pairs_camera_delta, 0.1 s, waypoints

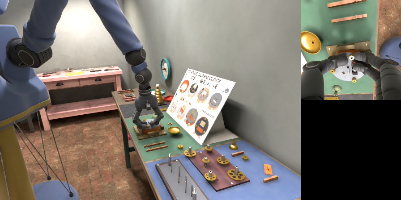R -9 130 972, 8 90 42, -99 12 -6, 12, tips 0 -18 158, 15 17 160, -15 16 159. Base. Camera 1281, -6 -95 -32

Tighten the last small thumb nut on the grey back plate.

position x=-6 y=+1 z=-3 rotation rx=-4.0 ry=-41.2 rz=-19.1 grip=-1 thumb thumb_x=+0 thumb_y=+1 thumb_z=+0 index index_x=+0 index_y=+1 index_z=+0 middle middle_x=+0 middle_y=+0 middle_z=+0 | base forward=+0 left=+0 turn_left=+0.1
